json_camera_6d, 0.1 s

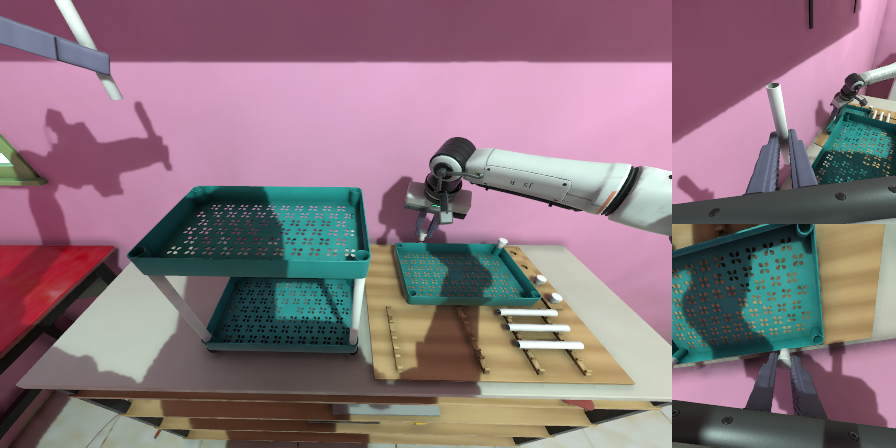R 243 20 621, 13 52 84, -93 -22 28, 20. L -317 -216 297, 71 -4 71, 63 49 -60, 13. Base. Head 0 40. Camera 518, 0 -77 -64
{"right": {"position": [0.243, 0.020, 0.621], "rotation": [-0.335, 0.822, -0.461, -0.933, -0.221, 0.283], "gripper": 0.020}, "left": {"position": [-0.317, -0.216, 0.297], "rotation": [0.324, -0.869, -0.373, 0.630, 0.493, -0.601], "gripper": 0.013}, "base": [0.000, 0.000, 0.000], "head": [0.001, 0.691]}

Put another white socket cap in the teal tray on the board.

{"right": {"position": [0.201, 0.019, 0.628], "rotation": [-0.334, 0.823, -0.460, -0.934, -0.222, 0.279], "gripper": 0.000}, "left": {"position": [-0.317, -0.216, 0.297], "rotation": [0.324, -0.869, -0.374, 0.629, 0.493, -0.601], "gripper": 0.000}, "base": [0.000, 0.000, 0.000], "head": [0.001, 0.691]}
